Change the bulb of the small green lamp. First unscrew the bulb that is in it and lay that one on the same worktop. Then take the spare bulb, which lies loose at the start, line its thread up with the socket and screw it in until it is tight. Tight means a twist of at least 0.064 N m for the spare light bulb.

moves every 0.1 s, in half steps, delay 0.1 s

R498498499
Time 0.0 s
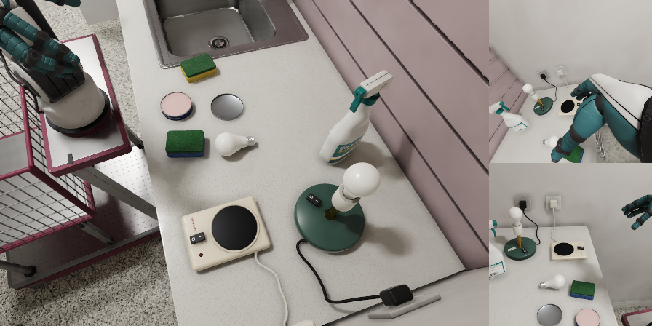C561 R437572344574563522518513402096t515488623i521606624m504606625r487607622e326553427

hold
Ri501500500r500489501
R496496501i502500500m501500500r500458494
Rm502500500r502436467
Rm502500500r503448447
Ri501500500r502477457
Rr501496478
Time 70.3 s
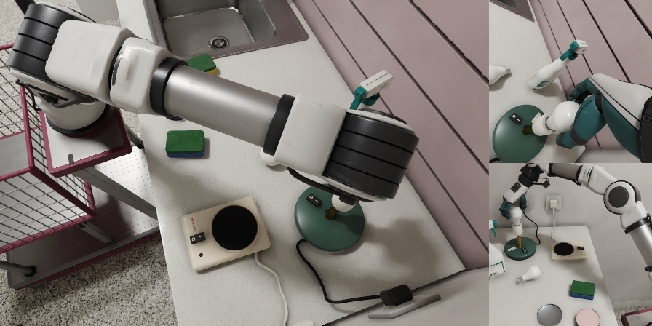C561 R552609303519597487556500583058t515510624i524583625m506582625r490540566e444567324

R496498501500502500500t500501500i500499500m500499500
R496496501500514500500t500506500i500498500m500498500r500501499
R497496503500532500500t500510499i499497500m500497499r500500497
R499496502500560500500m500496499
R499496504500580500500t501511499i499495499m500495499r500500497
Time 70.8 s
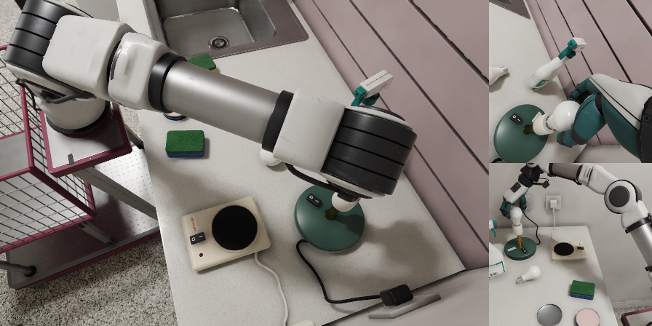C561 R553610303514598483574501568053t515512624i523580625m506580625r490540564e439560328

R499496504499590498500t501511499i500494499r500500497
R501498504499592498500m500495499
R501498504498594501500i500496500r500500497
R501496504498594501500
R501496502498592499500t503511499r500501497
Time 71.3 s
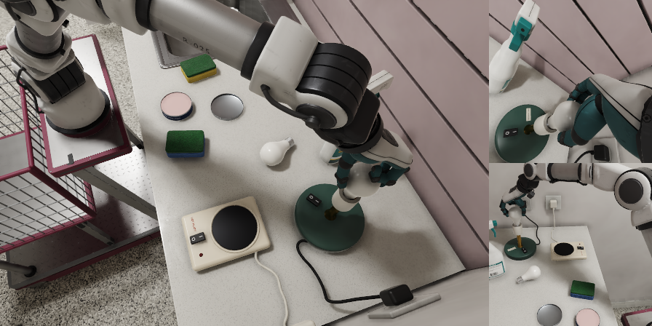C561 R553610303498598478600501499053t514512624i524580625m506579625r490540560e440546353

R501496502498592499500
R501496502498594501500
R501496502498594501500i499494499r500501498
R501496502496594501500
R500496500496590501500
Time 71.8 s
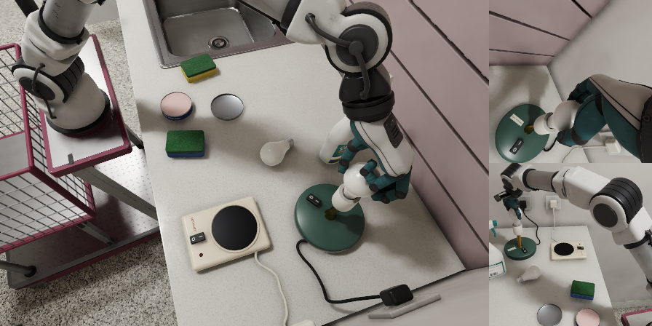C561 R552610302482598488559501419053t516512624i524580625m506580625r490542556e457555372

R501496502498572501500
R501496502498550501500t501508500i500496500m500496500r500501500
R499496502498524501500t501503500i500499500m500499500
Rt500499500i500501500m500501500r500499500
R497496505t501497500i500503500m500503500r500499500
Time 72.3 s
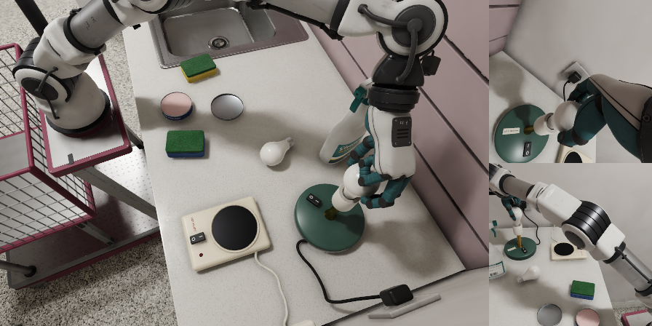C561 R553610302479598495524500403054t515512624i524581625m506580625r490543556e467566372

R499496504500496500500t501495500i500505500m500505500
R497496505500480500500i500506500m500506500r500499504
R497496503500458500500t500497500i500504500r500499505e461454500
R494494502500430500500m500502500r500498506
R494496502500408500500r500499506
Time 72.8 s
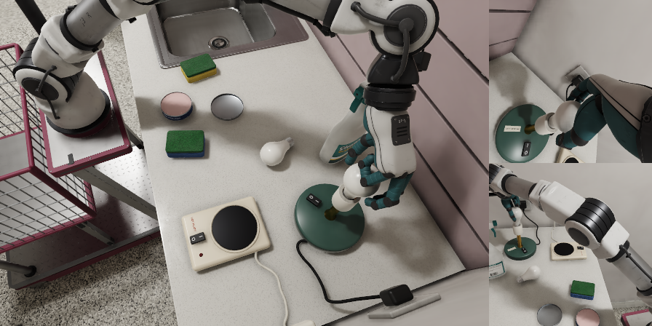C561 R553610303480597490544500410065t515507624i524587625m506587625r490541560e459557372

R493496504502396499500r500500505
R493496504502396499500
R492496502501394498500
R492494502501392498500
R494494500501394498500
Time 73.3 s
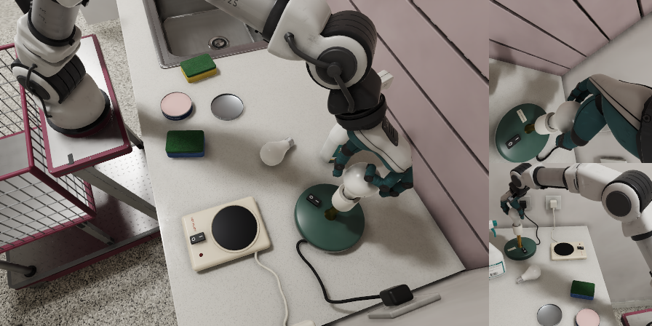C561 R552611303495597478599501483066t515506624i524587625m506587625r490540566e440546353

R493494498501392498500
R493492496503392497500
R493492496504398499500
R495496495504418499500
R495498497504442499500t500506500i500494500m500495500
